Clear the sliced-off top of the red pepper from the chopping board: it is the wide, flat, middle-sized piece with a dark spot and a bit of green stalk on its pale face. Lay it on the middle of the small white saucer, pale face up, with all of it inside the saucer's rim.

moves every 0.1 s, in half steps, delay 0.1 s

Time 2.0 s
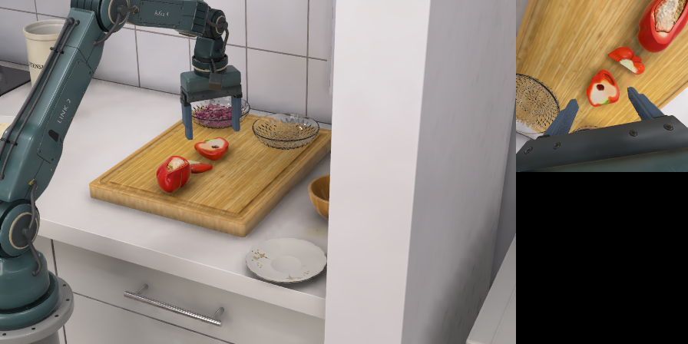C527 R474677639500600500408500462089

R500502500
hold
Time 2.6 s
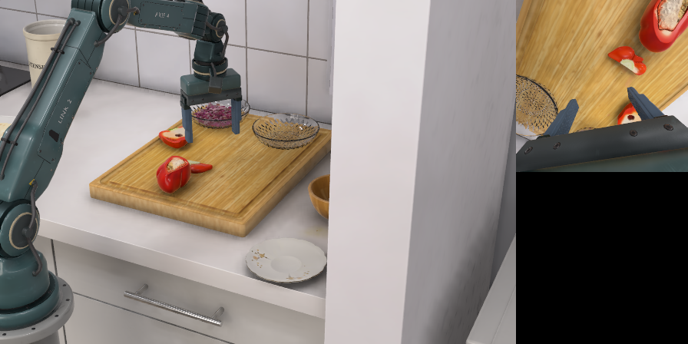C527 R473678639500600500407500462089

R496498502500500500487
R477492517
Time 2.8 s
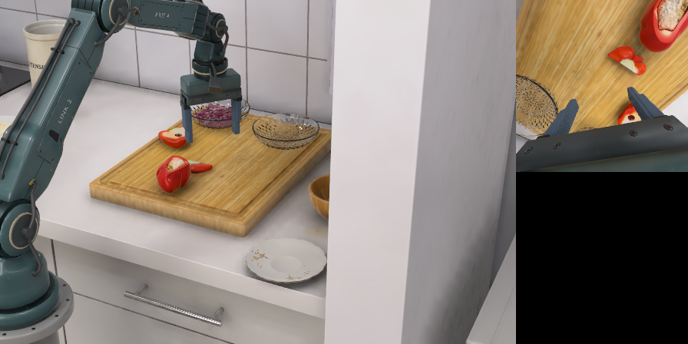C527 R473678639500600500407500462089

R453486536
R430490555
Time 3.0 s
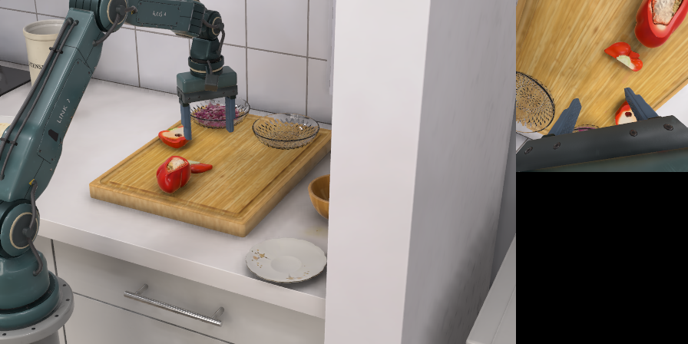C527 R470677642500600500407500462076

R419496564
R428504553
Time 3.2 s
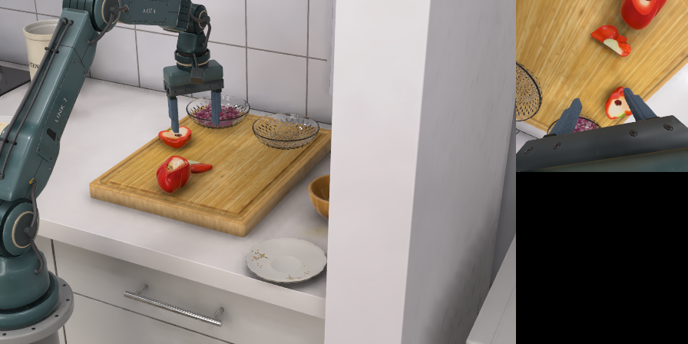C527 R462676648500600500407500462076

R448510538
R475510519
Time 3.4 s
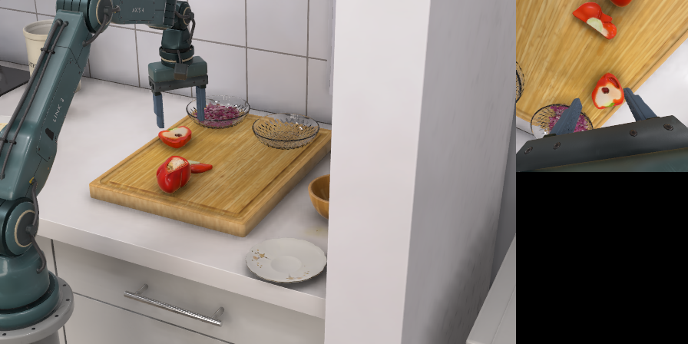C527 R455676653500600500407500462076

hold
R500500500
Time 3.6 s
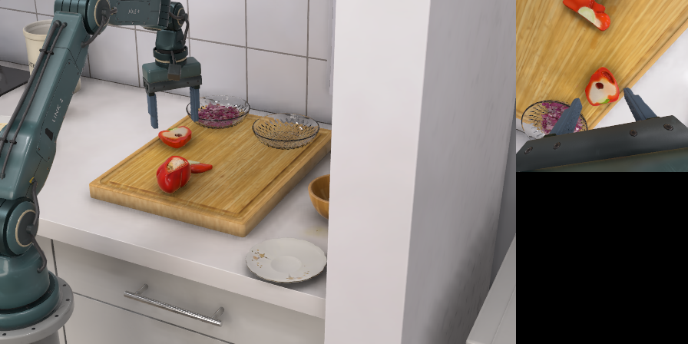C527 R453677655500600500407500462076

hold
hold
R502506500
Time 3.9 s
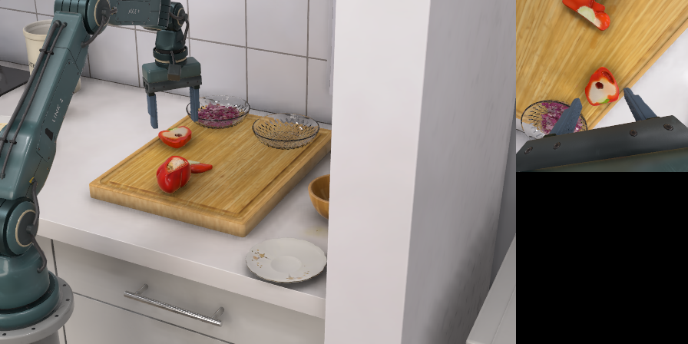C527 R453677655500600500407500462076

R502516500
R500530500
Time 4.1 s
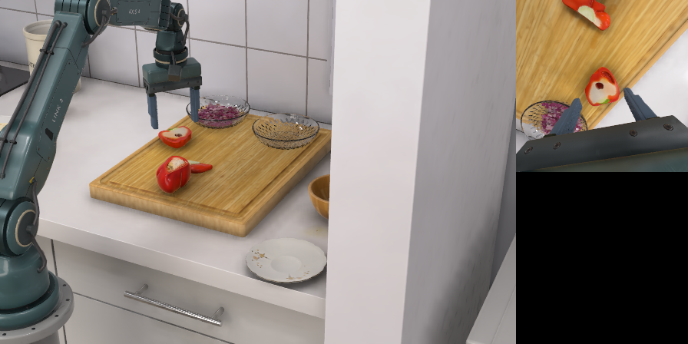C527 R453678655500600500407500462076

R500538500500498500500
R500530500
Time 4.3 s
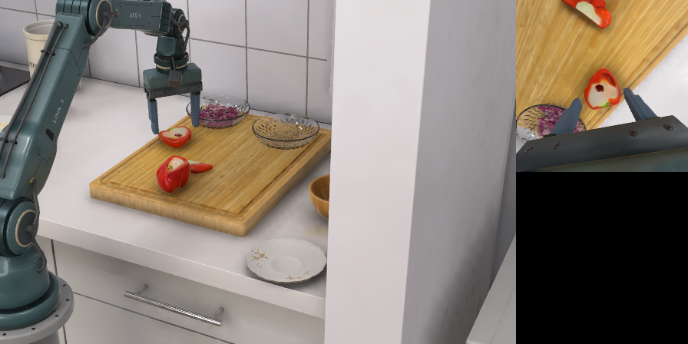C527 R453682655500600500407500462076

R500516500
hold
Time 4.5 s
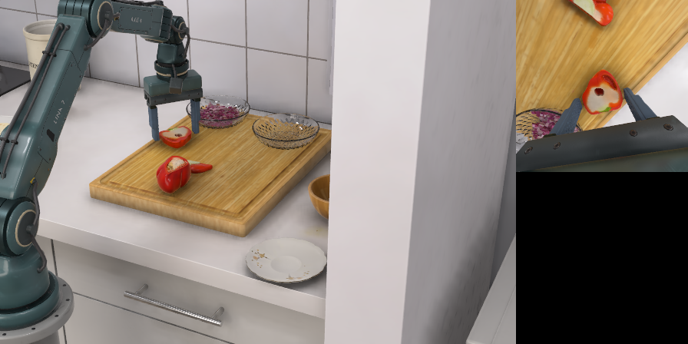C527 R453684655500600500408500461076

R500502500
hold
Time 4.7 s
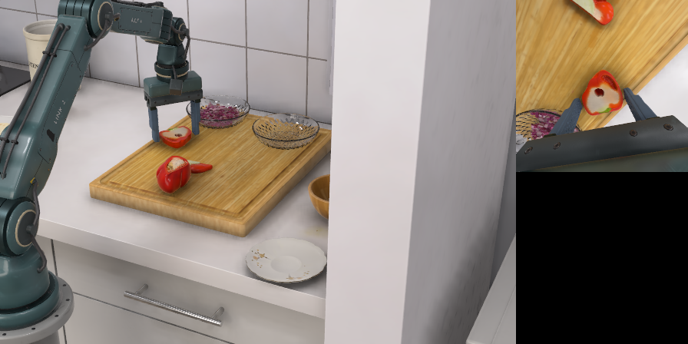C527 R453685655500600500408500461076

hold
R500500500500500500497
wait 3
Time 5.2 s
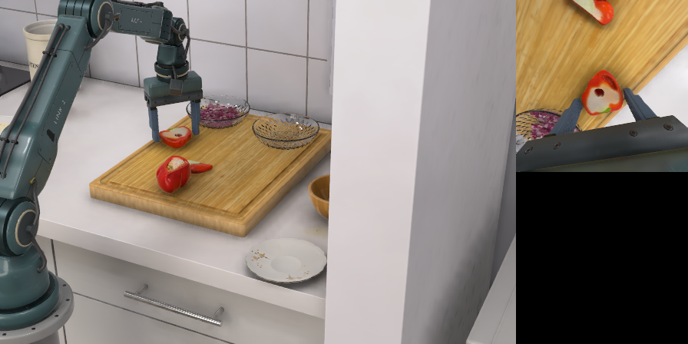C527 R453685655500600500408500461073

R500500500500500500497
hold
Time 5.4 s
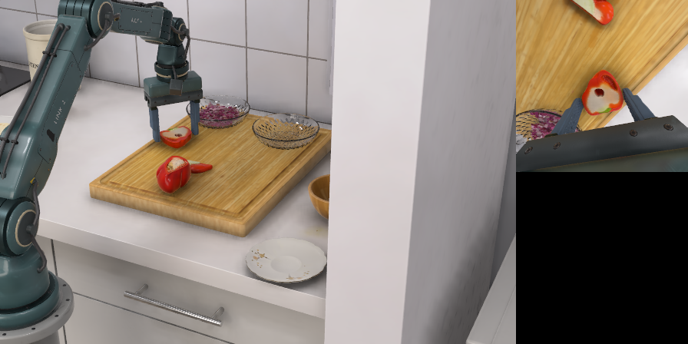C527 R453685655500600500408500461070

R500500500500500500497
hold
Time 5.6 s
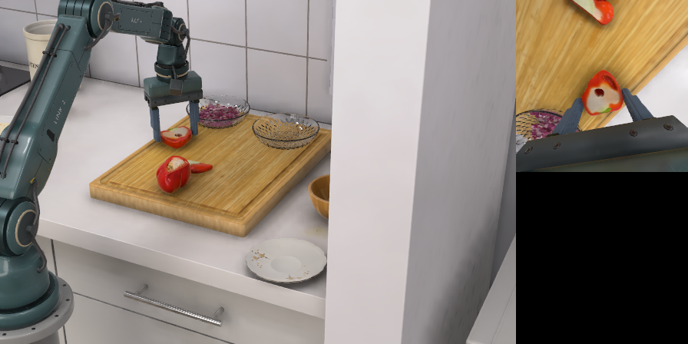C527 R453685655500600500408500461067

R500500500500500500497
hold
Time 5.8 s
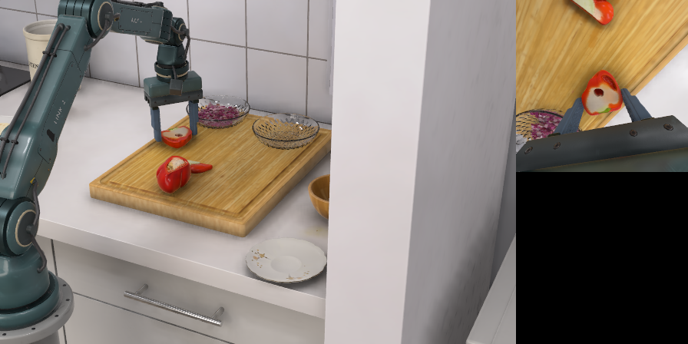C527 R453685655500600500408500461067

R500490500
R502474498
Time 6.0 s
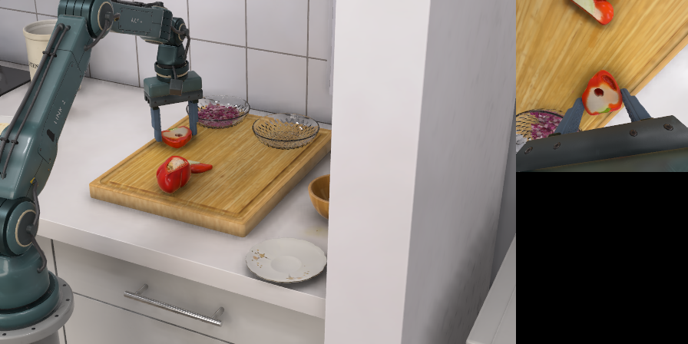C527 R453685655500600500408500461066

R508454490500500500497
R513438475
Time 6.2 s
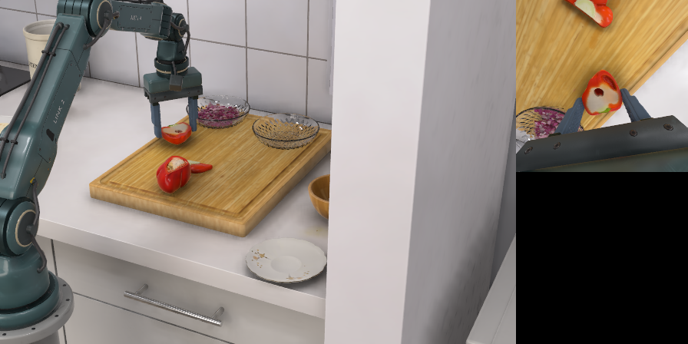C527 R454681655500600500408500461065

R522440453
R535450432
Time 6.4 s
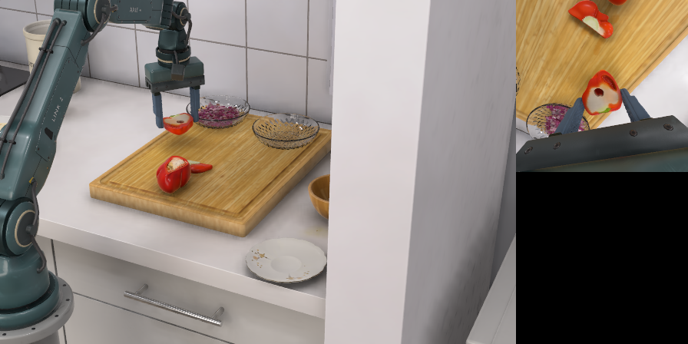C527 R455674652500600500408500461065

R544466416
R546484408
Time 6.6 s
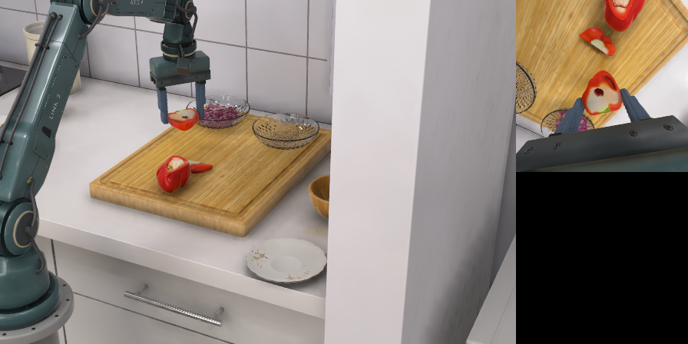C527 R460670644500600500408500461065

R548494404
R550498406
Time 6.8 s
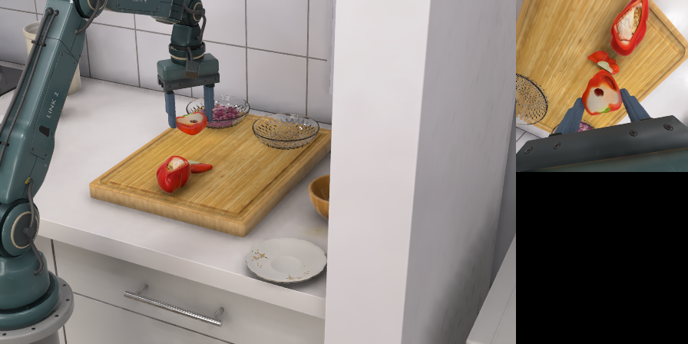C527 R464669633500600500408500461065

R550500406
R548500406
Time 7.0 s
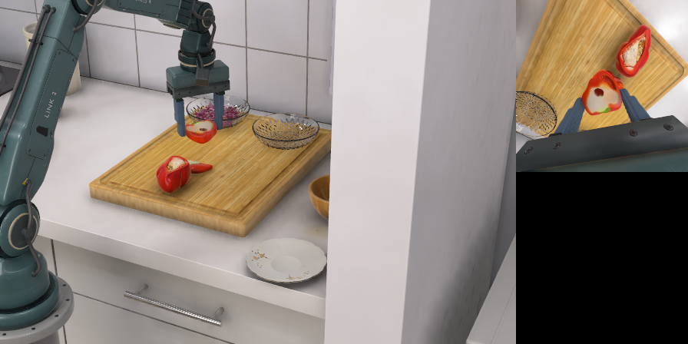C527 R470668623500600500408500461065

R548500406
R548500408500500500500
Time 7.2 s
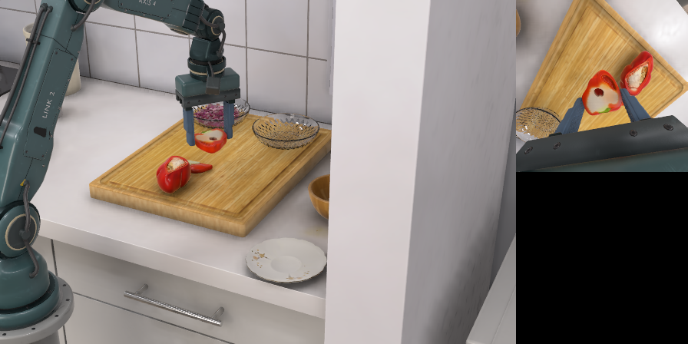C527 R475668613500600501408500461065

R548500406
R548500406
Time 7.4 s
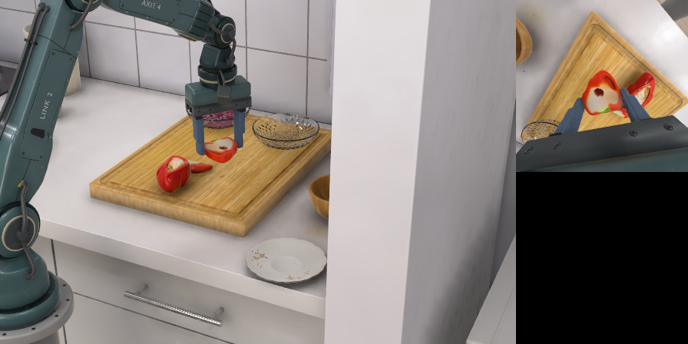C527 R480669603500600501408500461065

R550500406
R550500406
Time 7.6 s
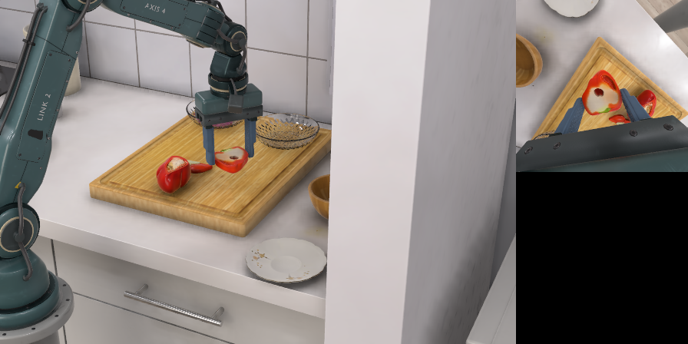C527 R485669593500600501408500461065

R550500406
R548500406
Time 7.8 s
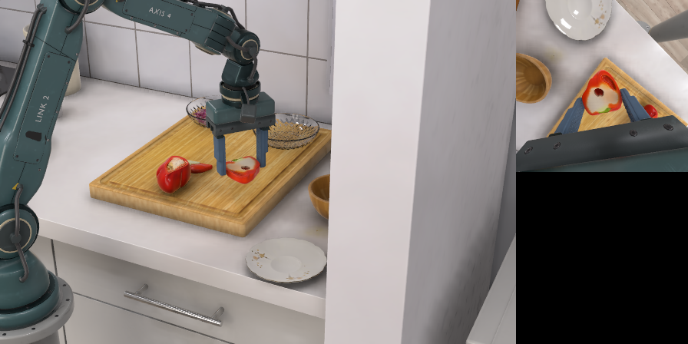C527 R490669583500600501408500461065

R548502406
R548504406
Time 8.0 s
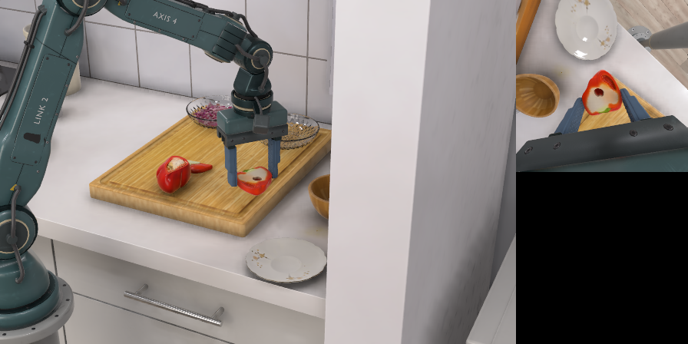C527 R495669573500600501408500461065

R548514408
R546528412
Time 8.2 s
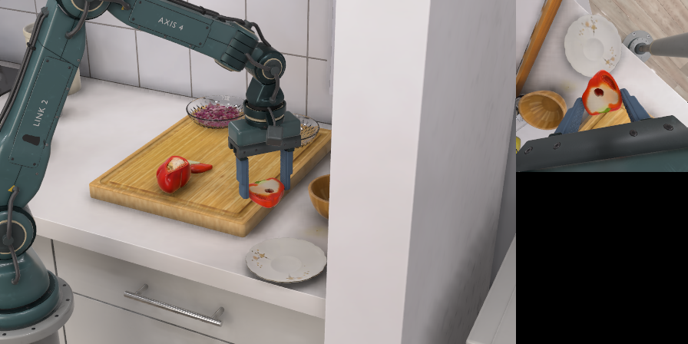C527 R500669563500600501408500461065

R539546426
R528560447
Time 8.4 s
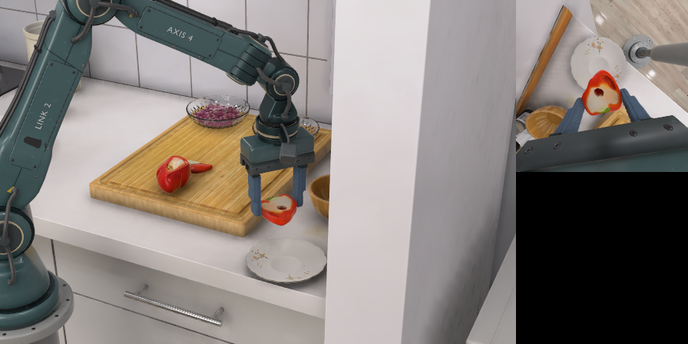C527 R504673554500600501408500461065

R517562467
R507554484
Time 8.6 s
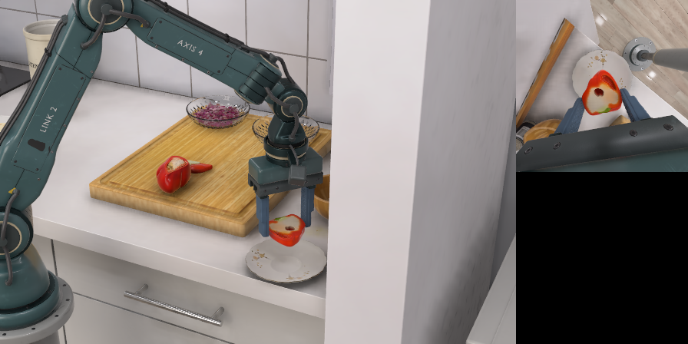C527 R507680549500600501408500461065

R504536496
R500516500
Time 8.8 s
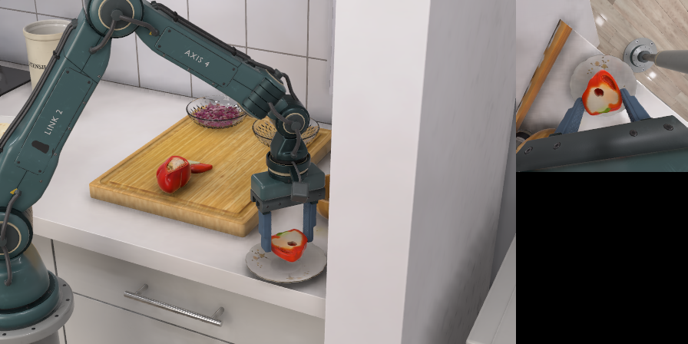C527 R507685547500600501408500461065

hold
hold
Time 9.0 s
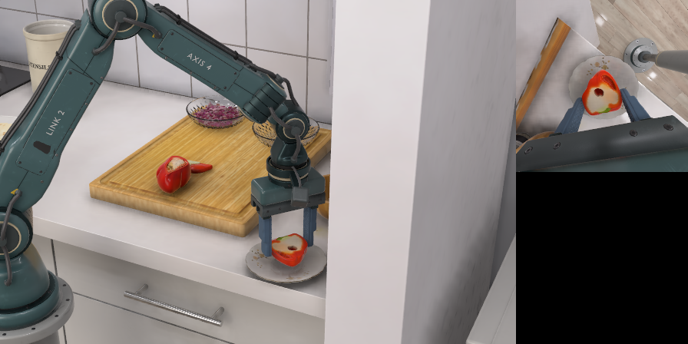C527 R507686547500600500408500461065

hold
R500510500
R498520500
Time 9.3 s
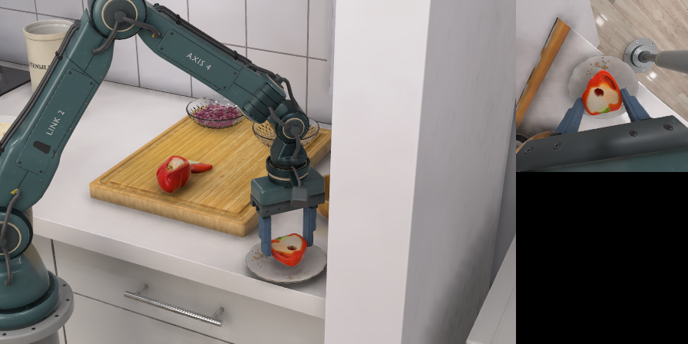C527 R507686547500600500408500461065

R498522498
R498516500
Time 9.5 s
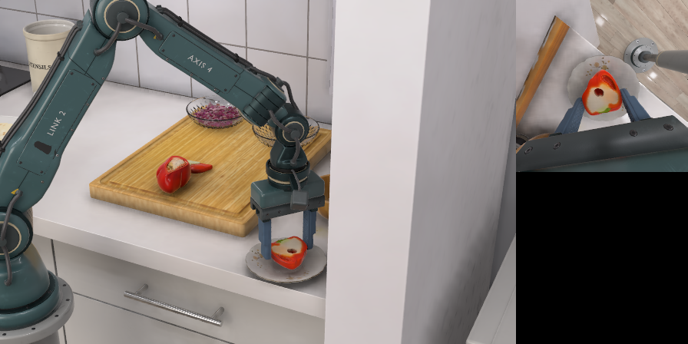C527 R507688547500600500408500461065

R500510500
R500506500498500500510
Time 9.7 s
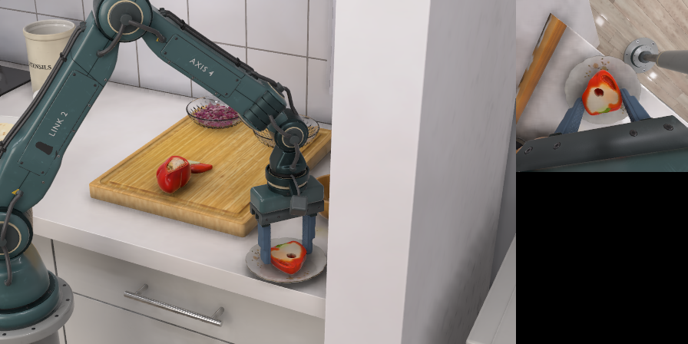C527 R507690547500600500408500461065

R500504500
hold
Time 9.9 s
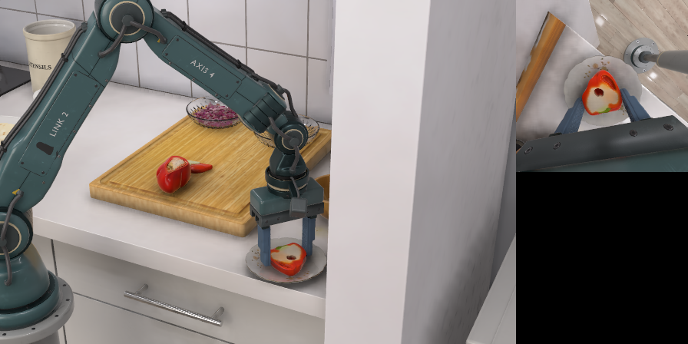C527 R507691547500600500408500461065

hold
hold
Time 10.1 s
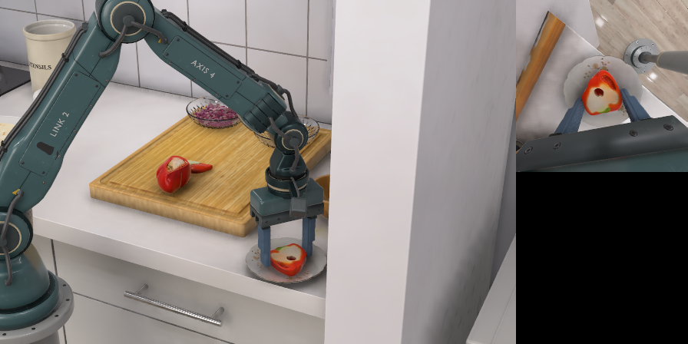C527 R507691547500600500408500461068

hold
hold
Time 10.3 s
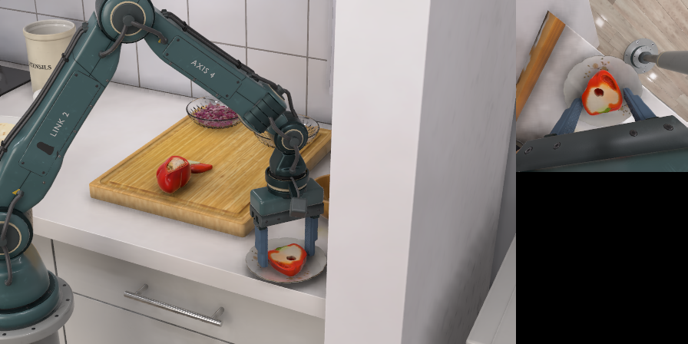C527 R507691547500600500408500461075

hold
R500472500
R500442500500500500535
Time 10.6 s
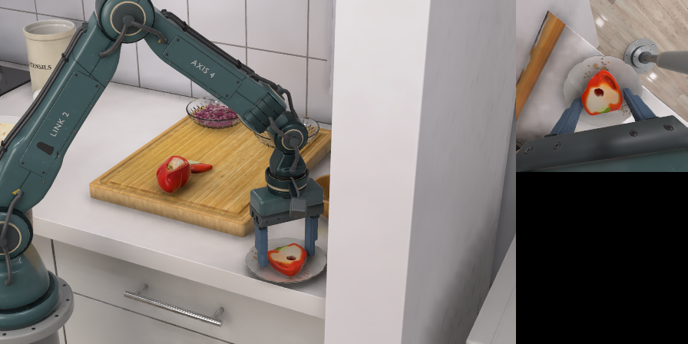C527 R507691547500600499408500461075

R500414500
R500400500
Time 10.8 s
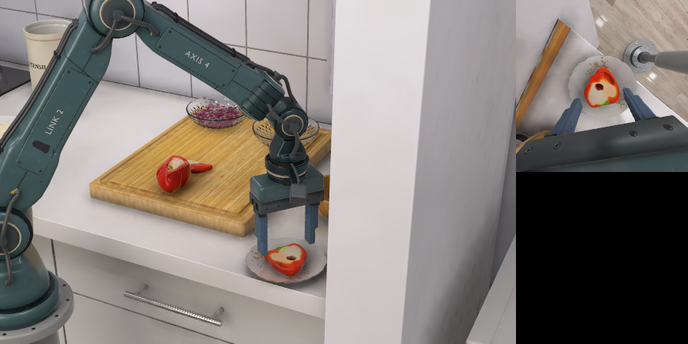C527 R507683547500600500408500461075

R500398498
R500410498
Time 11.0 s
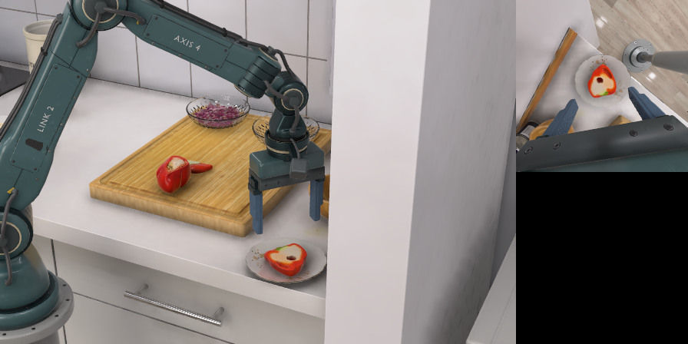C527 R507672547500600500408500461102

R500446500
hold
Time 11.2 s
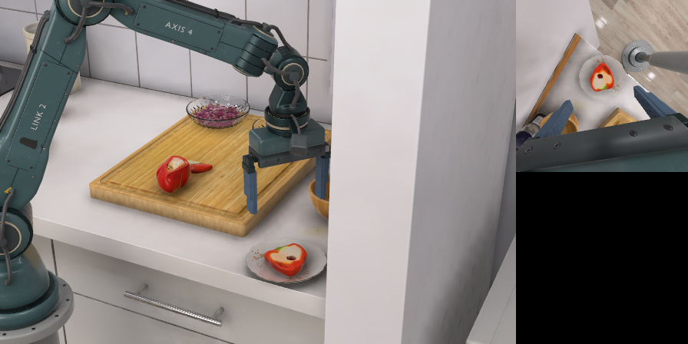C527 R507663547500600500408500461110

hold
hold
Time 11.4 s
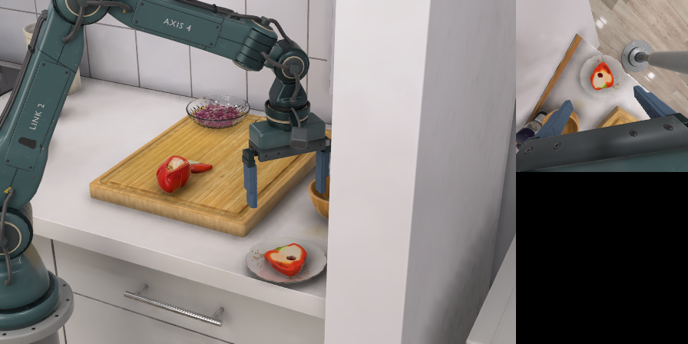C527 R507662547500600500408500461110

hold
R500500500
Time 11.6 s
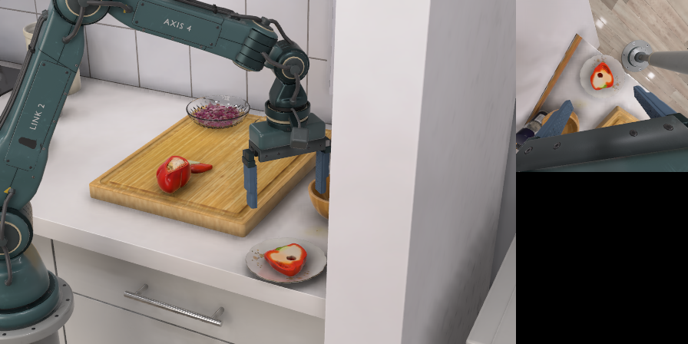C527 R507662547500600500408500461110

hold
hold
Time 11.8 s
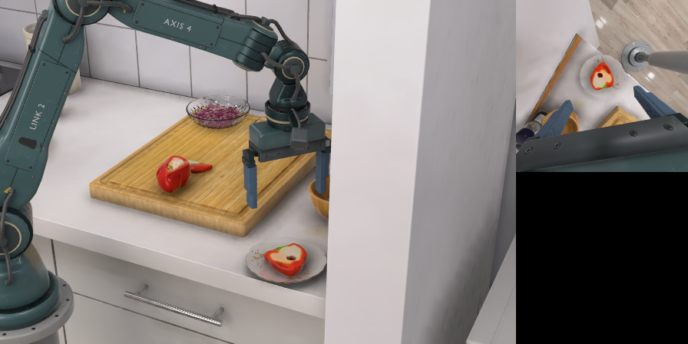C527 R507662547500600500408500461110

hold
hold
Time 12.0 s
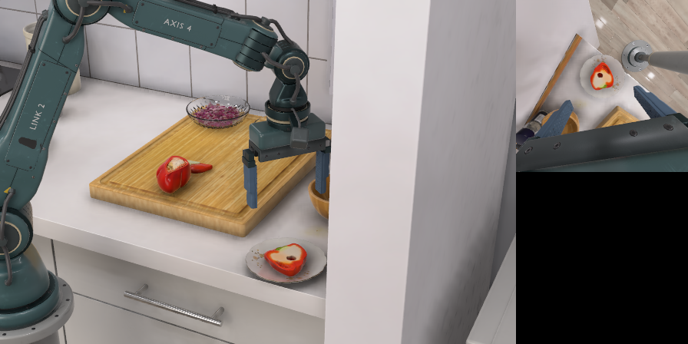C527 R507662547500600500408500461110

done
